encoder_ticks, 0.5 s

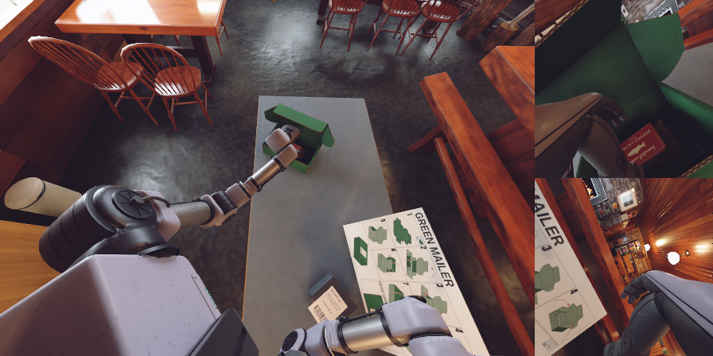R joints 8 -5 130 -55 -86 -3, 400 -409 1130, -2 -64 -77, 82 -45 35, 74, tips 15 2 124, 25 91 126, 5 92 125, -15 92 122, -37 91 108. L joints 17 7 82 -12 -55 24, 607 365 894, 16 7 -98, -92 -35 -18, 75, tips 15 -2 124, 25 -91 126, 5 -92 126, -15 -92 122, -37 -90 109. Torso joints 525. Base. Head 51 66. Camera 197 46 1615, 26 32 -91, 78 -63 0
2140,1990,3527,1423,1065,2013,74,15,2,124,25,91,126,5,92,125,-15,92,122,-37,91,108,2240,2123,2984,1917,1420,2320,75,15,-2,124,25,-91,126,5,-92,126,-15,-92,122,-37,-90,109,525,0,0,2048,2630,2799

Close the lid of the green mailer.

2298,2040,3497,1706,950,1930,75,15,2,124,25,92,125,5,92,125,-15,92,122,-37,91,109,2104,2073,3216,1867,1452,2288,75,15,-1,125,25,-92,126,5,-92,126,-15,-92,122,-37,-91,108,525,0,0,2048,2630,2799
